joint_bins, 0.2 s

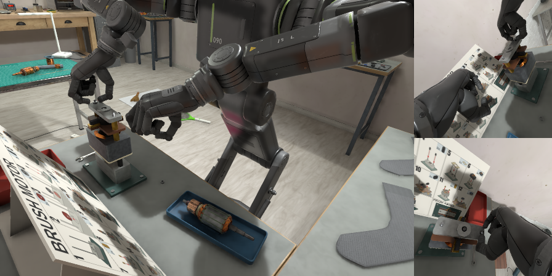R joints 96 36 -101 120 54 -90 106, 447 -122 1022, 0 1 -100, 94 -33 0, 7, tips 18 31 106, 18 63 108, 7 43 74, -10 40 66, -22 39 60. L joints 108 51 -125 128 23 -36 83, 438 102 1018, 25 -18 -95, -78 55 -31, 10, tips 17 -29 106, 18 -65 108, 6 -43 74, -10 -40 66, -21 -39 59. Torso joints 358. Base. Camera 694 490 1303, -64 -56 -52, -69 72 6

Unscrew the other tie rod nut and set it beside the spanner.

134 101 121 103 162 95 198 20 128 128 128 128 128 128 128 128 128 128 128 128 128 128 128 127 128 128 128 127 128 128 27 128 128 128 128 128 128 128 128 128 128 128 128 128 128 128 129 128 128 128
